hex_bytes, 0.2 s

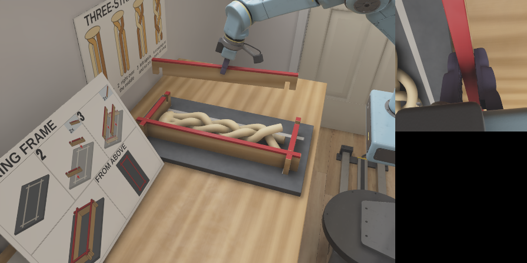R 84 547 1023, -23 97 7, 23 -2 97, 13. Base. Camera 687, 0 62 79, 100 0 0

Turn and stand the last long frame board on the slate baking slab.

75F5F47B97D47FC8B1FFD800800800
